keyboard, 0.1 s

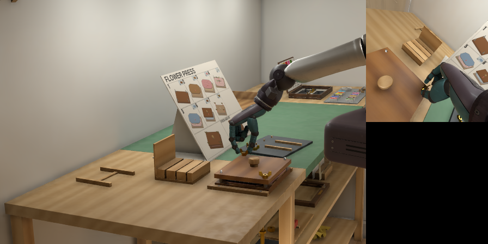R 159 445 1595, -1 99 -11, -98 1 19, 8, tips 13 30 125, 16 62 125, 6 44 74, -9 40 66, -21 39 59. Base. Camera 505, -1 22 98, 100 4 0

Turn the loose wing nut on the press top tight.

> a8 w5 e2 x1
